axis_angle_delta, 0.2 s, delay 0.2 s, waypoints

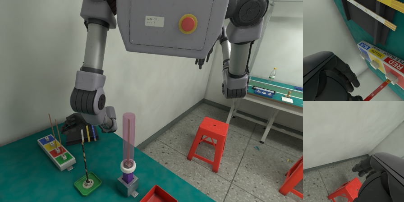R 479 -200 415, 0 0 -100, 100 0 0, 96, tips 15 -12 123, 26 105 124, 5 106 125, -16 106 122, -40 102 103. L 27 449 122, -84 52 -16, -54 -82 19, 15, tips 15 -32 124, 22 -62 125, 5 -62 126, -11 -40 66, -27 -38 60. Base. Camera -568 -18 643, 89 8 -44, 13 -99 8

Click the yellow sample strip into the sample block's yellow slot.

right position: 0.0 0.0 0.0
left position: 2.1 -0.7 0.0; rotation: -0.99 -0.16 -0.03 17.9; gripper: 1.5; thumb: 0.0 0.0 0.0; index: 0.0 0.0 0.0; middle: 0.0 0.0 -0.1; ring: 0.0 0.0 0.0; little: 0.0 0.0 0.0
base: 0.0 0.0 0.0
